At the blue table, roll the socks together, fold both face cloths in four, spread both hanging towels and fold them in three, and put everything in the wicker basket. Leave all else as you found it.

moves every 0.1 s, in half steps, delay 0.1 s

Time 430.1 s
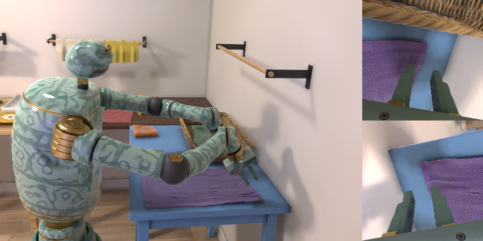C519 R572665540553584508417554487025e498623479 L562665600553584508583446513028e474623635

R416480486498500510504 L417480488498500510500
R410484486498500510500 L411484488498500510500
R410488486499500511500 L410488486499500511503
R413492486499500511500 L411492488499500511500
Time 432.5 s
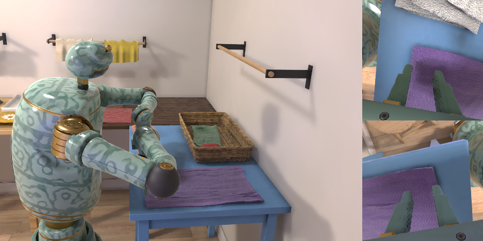C519 R479674525508600501402508485029e492619453 L469674585509600501598491515031e462617657

R496502501 L494502500500500503500
hold
hold
hold
hold
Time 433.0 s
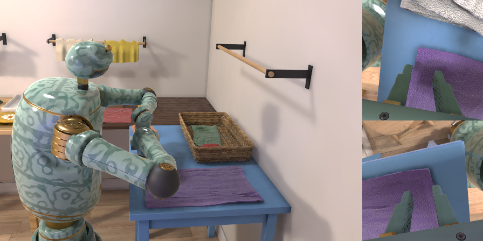C519 R478674525507600501401507485029e492619454 L468674585507600501599493515031e462618657

R499508499 L500508500
R497518500 L501518501e493524501
R497530500 L500530503
R494536500 L500536503
R494534500 L500534503
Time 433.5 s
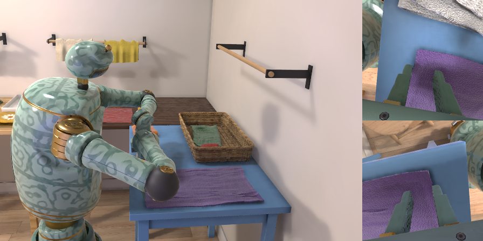C519 R478679525507600501401507485029e491624454 L469679586507600501599493515031e460624657

R496524498 L501524501
R497512500 L500512500
hold
hold
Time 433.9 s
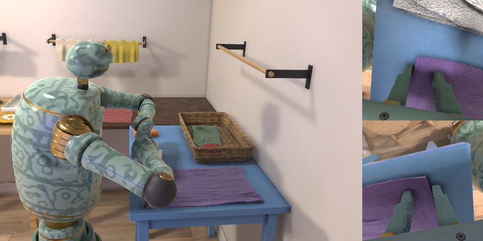C519 R477683524507600501401507485029e490626454 L469683586507600501599493515031e459626657

hold
L499500501
R500502500 L499502501
R500504500 L500504500
R499504499 L500504500
R500504500500500500496 L500504500500500500494
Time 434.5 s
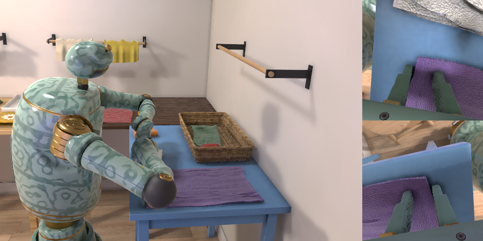C519 R477684524507600501401507485029e490627454 L469684586507600501599493515031e459627657

R503504500 L503504500
R504502502500500500495 L506504500500500500491
R506502500 L506504500
R506502500500500500495 L503504500500500500497
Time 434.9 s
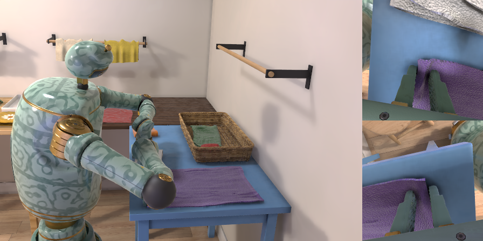C519 R477684525507600501401507485020e490627453 L469684586507600501599493515019e459627657

R507504502 L506504500
R507502502501500501496 L506504500500500503495
R508502501 L507504502
R508504501500500500494 L507502502500500500495
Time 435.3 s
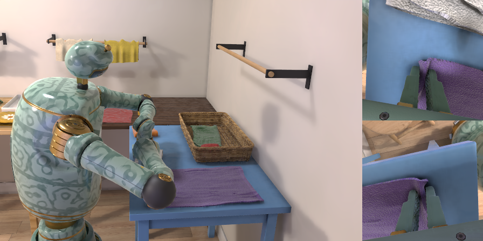C519 R478684525507600501401507485011e490627453 L470684586507600501599493515011e459627657

R508504501500500500494 L508504501500500500495
R508502501 L508504501
hold
hold
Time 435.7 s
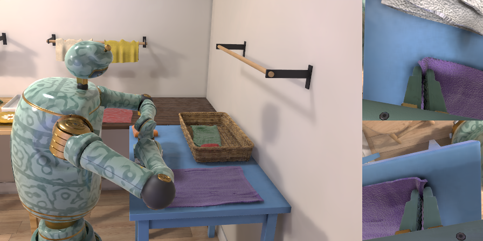C519 R480684525507600501401507484005e489627453 L472684586507600501599493515006e459626657

R500504500499500499490 L501502501500498500490
hold
L500504500500500500500
L500504500
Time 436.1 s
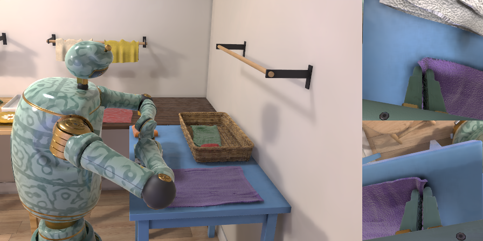C519 R480684525508600501402508484004e490627453 L472684586507600501599493516004e459626657

hold
hold
R500494500500500503500 L497496500500500503500
R497484500500500506500 L497486500500500506500
R494472500499500508500 L494472500498500507500
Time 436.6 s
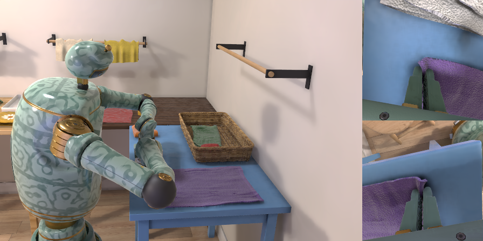C519 R480683525506600501401506484004e490626453 L472683586506600501599494515004e459626657

R493460498499500508500 L492460497498500507500
R492452497498500507500 L489454496498500507500
R490452498498500507500 L490454498500500506500
R489454499499500508500 L489454499499498508500
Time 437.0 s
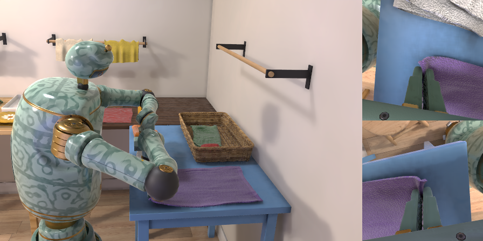C519 R479675524501600500401501485004e491620453 L470675586501600500599499515004e461620658

R487456498498500510500 L487456498498500510500
R486456496498500510500 L486456496498500510500
R485454498498500510500 L485454498499500511500
R485454498498500510500 L483454499499500511500
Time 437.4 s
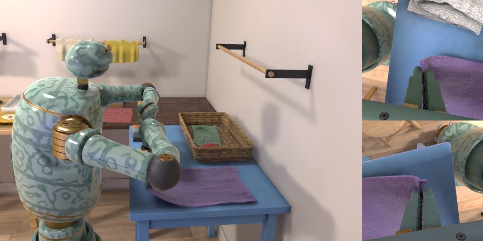C519 R476665524495600499401495485004e493612453 L468666585495600499599505516004e462612658

R482454497499500511500 L483454499498500510500
R482454497499500511500 L483456499499500508500
R482456497498500510500 L483456499501500510500
R482458497498500510500 L482456497499500511500e500474497
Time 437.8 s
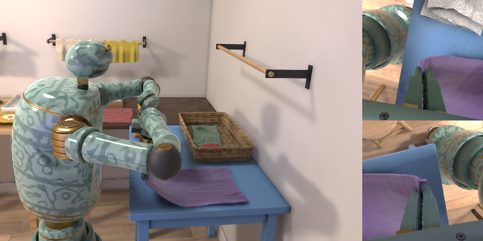C519 R472655523487599498402487485004e493603453 L464655585488599498598513515004e462602658

R482456497498500510500 L480456496498500510500
R479456497498500510500e499476501 L479458497498500510500
R479458497498500510500 L479460497499500511500
R483468496498500510500 L485468498499500511500
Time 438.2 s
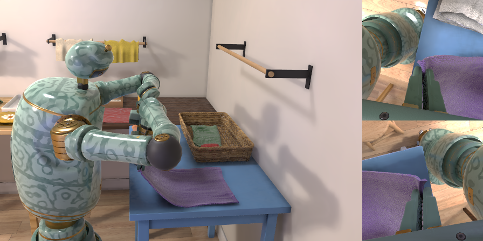C519 R468646523480598497403480485004e492597453 L460646584481598497597520515004e462597658

R487476498498500510500 L489476499498500510500
L494488500
R497496500500500503500 L497496500500500503500
hold
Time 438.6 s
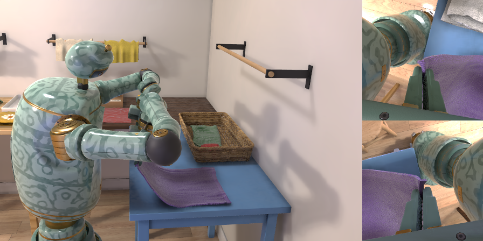C519 R467643523476597496404476485004e492595453 L458643584476597496596524515004e461595658

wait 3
L499500501
hold
R500500500
L497500500
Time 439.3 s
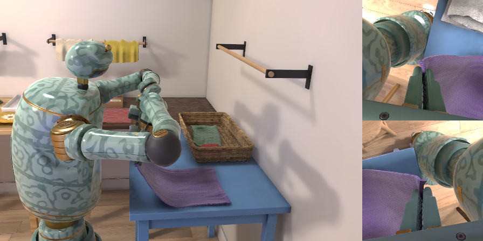C519 R467643523476597497404476485004e492595453 L458643584476597496596524515004e461595658

hold
R500500500500500503500 L500502500501500501500
R506508500498500510500 L507508502499500508500
R517518501498500515500 L517518501498500515500
R531530502497500518500 L531530502497500518500
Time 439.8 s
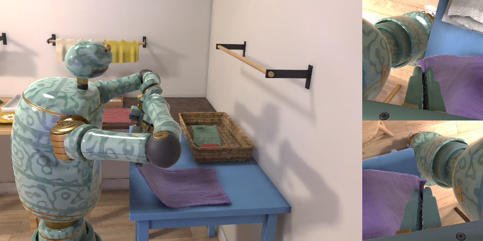C519 R469645523470595496406470486004e492597453 L460645584471596495594530515004e462597658

R541540504497500518500 L542540503497500518500
R546544504497500518500 L548544503497500518500
R546544504497500518500 L548544503497500518500
R542540505498500515500 L545540506498500515500
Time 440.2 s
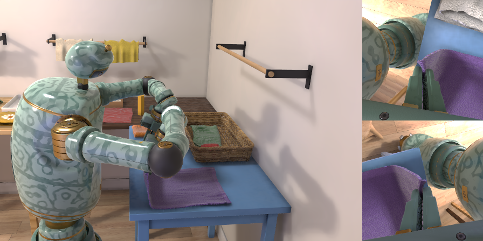C519 R478654524457590494411456486004e494606455 L470654585457590494589543514004e465605655

R539532505498500513500 L539532505498500513500
R538528507498500510500 L537528505496500511500
R538528507499500511500 L537528505498500510500
R537528505499500511500 L537528505499500511500
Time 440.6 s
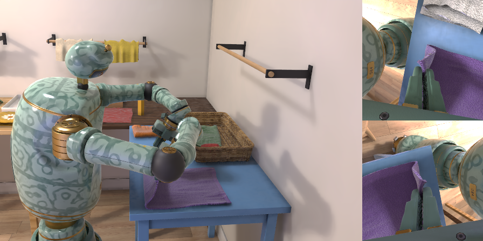C519 R485660525450586492415449487004e495609458 L477660586450586492585551513004e466609653

R534528505499500511500 L535528504499500511500
R535530506498500510500 L535530504498500510500
R535532506498500507500 L534534505498500507500
R532534506498500504500 L534534505500500506500
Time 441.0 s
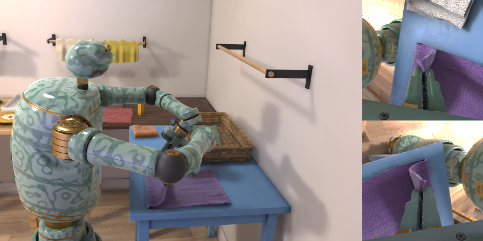C519 R493666526442581491420442488004e496613463 L485666587443582491581557512004e469613648

R531534505498500504500 L531532505500500506500
R528532505500500506500 L528530505500500506500
R525526504500500506500 L525528504500498506500
R522524504 L521526503
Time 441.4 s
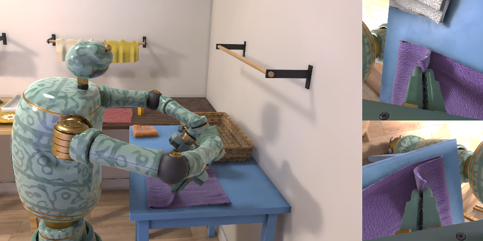C519 R500673527439579491422438488004e497617469 L491673589440579491578561512004e472617643

R518524503 L518524503499500501500
R515522502501500501500 L517520501
R514518501 L514518501
R510514502500500503500 L510514502501500501500
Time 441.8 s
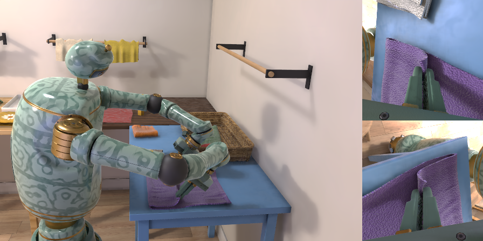C519 R504678528438578491423437488004e498620473 L495678589438578490577562512004e473621639

R507508502 L507510502
hold
R500500500
hold
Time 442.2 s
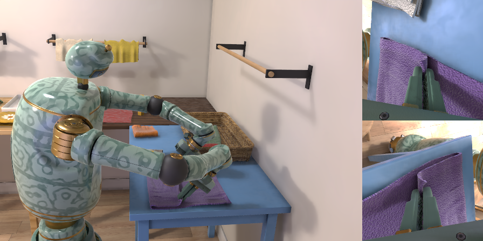C519 R505680528437577490424436488004e498622476 L497680589438578490577563513004e474622636

hold
R497498500499500499510 L497498500500500500510
R497496500500500497500 L497496500499500499500
R494494500 L494492500500500497500
R494492500500500497506 L494492500500500497506
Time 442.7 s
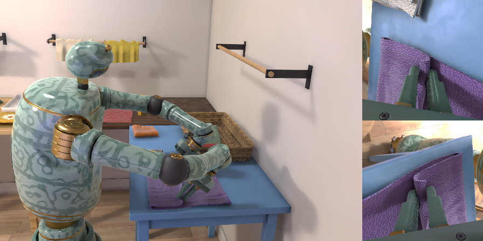C519 R505680528438578490423437488014e498622475 L497680589438578490577562512014e474622637

R496492498502500496500 L494494500500500497500
R499494499500500494500 L497496500500500494500
R500498500501500486500 L500498500502500485500
R503502500503500476500 L504500499503500476500e486508523
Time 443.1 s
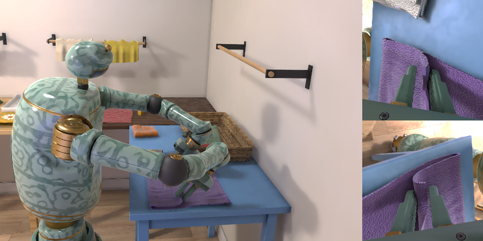C519 R504679528440580491421439488020e498621473 L496679589441580491579560513020e473621639

R503504500505500472500e489512467 L506502500505500472500
R506502500506500471500 L506502500505500472500
R507504502506500471500 L507502502503500470500
R507502502505500472500 L507502502503500470500
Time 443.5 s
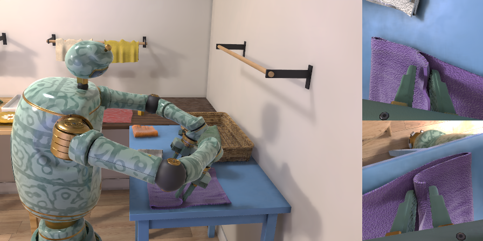C519 R505679528456590493411456486020e496622467 L497679589457590493589544514020e470622644

R506502500503502470500 L506502500503500470500
R508502501503502470500 L508502501505500472500
R511502501504500478500 L511502501504500478500
R515502502502500485500 L515502502502500485500
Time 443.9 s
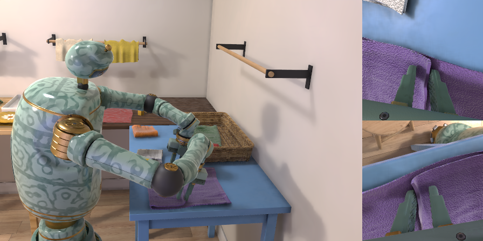C519 R507680528479598497403478485020e494624462 L499680590479598497596522515020e467623649

R522502504502500487500 L522504504501500486500
R525502504502500487500 L525502504502500487500
R524502503502500487500 L522502504502500487500
R518502503501500489500 L517500501501500489500
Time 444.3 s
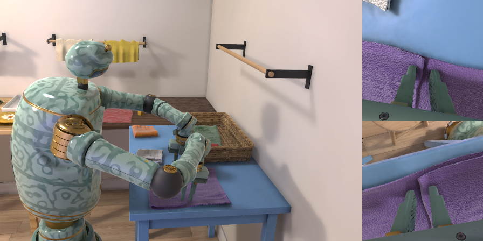C519 R512681529488599499402488485020e494625462 L504681591488599498598512515020e466624649

R510500502501500492500 L508500501501500492500
L503500500
hold
R499500499
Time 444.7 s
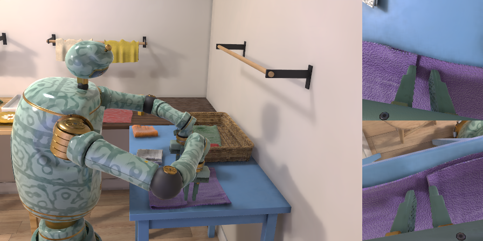C519 R514681529493600499401493485020e494625462 L506681591493600499599507515020e466625649

R500498500500500500504 L500498500500500500504
R506492500 L506492500
R513486502500500497504 L513486502500500497504
R522480504 L522478504
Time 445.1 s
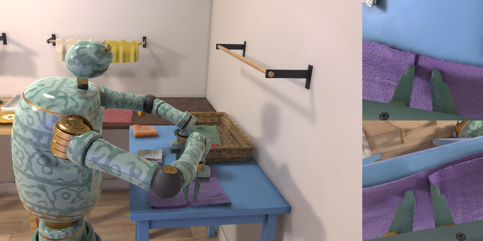C519 R516680529493600499401493485027e494624462 L507680591494600499599506515027e466624649

R531474505500500497504 L532474506500500497504
R537476505502500496500 L539476505502500496500
R539482505 L539482505
R544490507500500497500 L542490505500500497500
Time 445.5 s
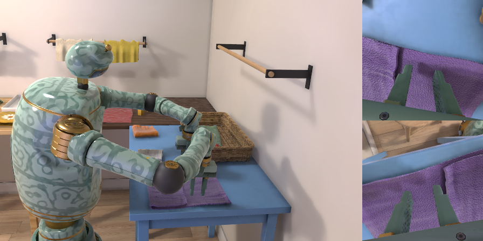C519 R523675531495600500401495485031e495621465 L515675592496600499599504516031e469621646

R546496507500500497500 L546498507500500497500
R550502509 L552502507500500497500
R555504508500500497500 L555502508500500497500
R558504508 L558504508500500497500
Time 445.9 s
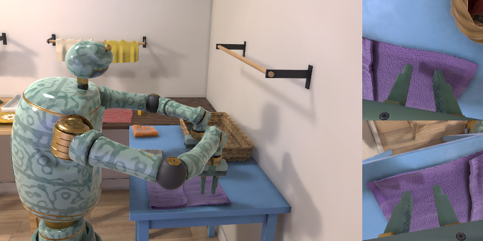C519 R534675532496600500401496485031e497622471 L526675594497600499599503516031e472621641

R559504509502500496500 L558504508502500496500
R553504509502500496500 L553504506
R545504506 L545504506499500496500
R534502505499500496500 L534502505499500496500
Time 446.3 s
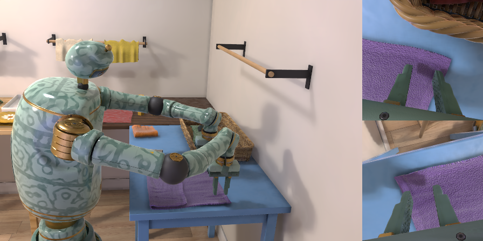C519 R545677534497600500401497485031e498622480 L537677595498600499599502515031e475622632

R522500504 L522502504
R511498504 L511498501
hold
R500498500501500499500
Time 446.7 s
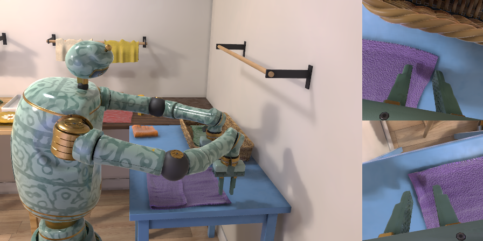C519 R548677535499600500401499485031e498622483 L540677596499600499599501515031e476622630

hold
hold
R497500500
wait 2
L499498499
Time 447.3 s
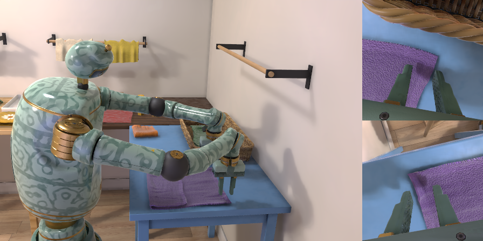C519 R548677535499600500401499485031e498622482 L540677596499600500599501516031e476622630

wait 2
R499504499499500501500 L501504501
R500512500500500503500 L503512500500500503500
R499522501498500504500 L506522500500500506500
R499526501498500504500 L506526500500500506500
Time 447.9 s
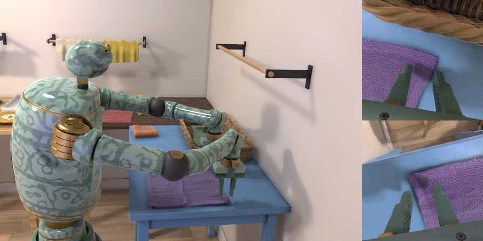C519 R548679535497600500401497485031e498623484 L541679596497600499599503515031e477622628

R497524500500500506500 L504524502
R499518499 L503518503500500503500
hold
R499502501500500500500
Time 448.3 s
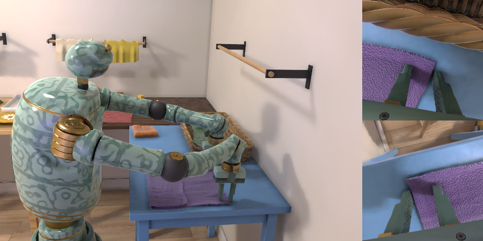C519 R548684534494600499401494485031e498625486 L542684596495600499599505516031e477624624

hold
hold
L500500500
R499502499 L499502499
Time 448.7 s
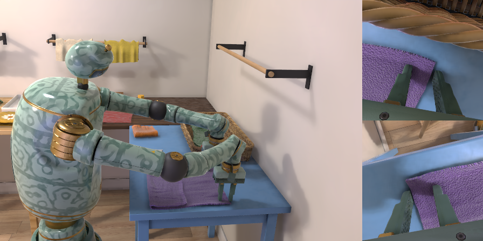C519 R548684535494600499401494485031e498625486 L542683597495600499599505516031e477624624

R499504499 L499504499
R499504499 L499504501
R499506499500500500494 L499506501500500500494
R497506500 L497506500
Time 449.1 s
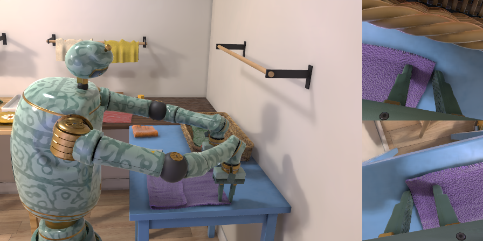C519 R548684535494600500401494485031e498625486 L542684596495600499599505515031e477624624

R496504498499500501490 L494504500500500500494
R493504498 L494504500
R493504498500500500496 L494506500500500500496
R492504499 L492506499
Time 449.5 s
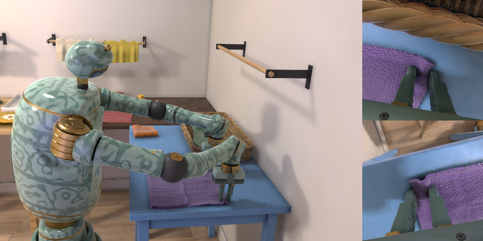C519 R547684534495600499401494485016e498625485 L541684596495600499599505515016e477624625

R492504499500500500495 L492506499500500500495
R493504498 L492504499
R493504498499500501494 L494506500500500500495
R490504498499500501494 L492506499500500500495
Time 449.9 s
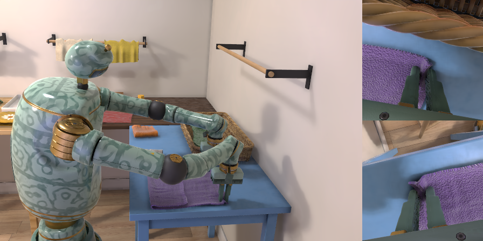C519 R546684534495600499401495485005e498626484 L540684596495600499599505515005e477625626

R490504498 L489506499
hold
L494504500
R497506500501500501490 L497504500501500501490
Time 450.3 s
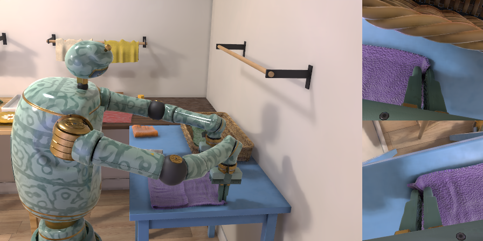C519 R545684534495600499401495485005e497626483 L538684596495600499599505515005e476625628

L497506500
R497504500
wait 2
R497500500499500499500 L497502500500500500500
R496496498500500497500 L494498500500500497500
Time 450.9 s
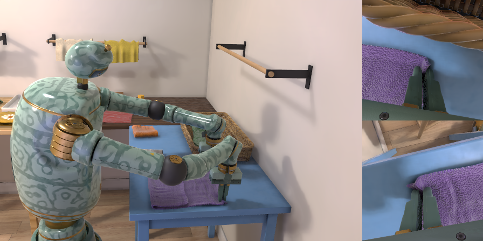C519 R545684534494600499401494485004e497626482 L538684596495600499599505515005e476625628

R493490498500500494500 L489492499
R490484498 L486486499502500496500
R487478498500500494500 L485482498500500494500
R485478498500500494500 L482482497500500494500
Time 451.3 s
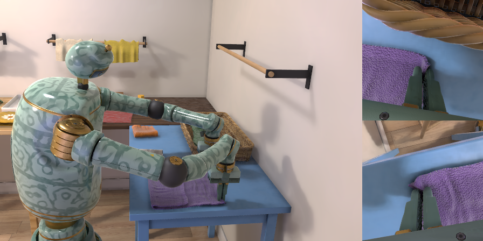C519 R543682534498600499401498485004e497625478 L536682596498600500599502515005e475625633

R476478497501500492500 L473480497500500494500
R466478495502500490500 L463478495502500490500
R456476493502500487500 L455478494502500487500
R450478491501500489500 L451478493502500487500
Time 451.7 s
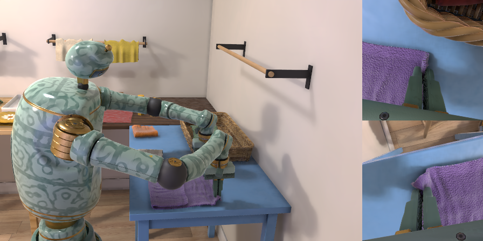C519 R539678533504600500401504485004e497624473 L532678595503600501599497516004e472624639

R456482493501500489500 L458480495501500489500
R469488495502500490500 L469486495501500489500
R485494498502500493500 L485494498
R493498498
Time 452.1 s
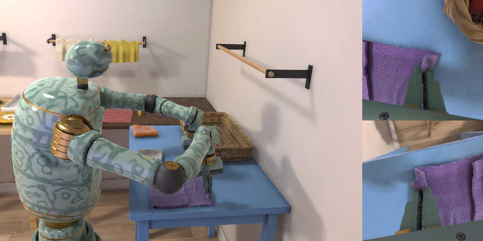C519 R530674532513599502402513485004e495623464 L523674593513599502598487515004e468623647

hold
L500498500
R500496500
R500486500e499482501 L499486499e497482500
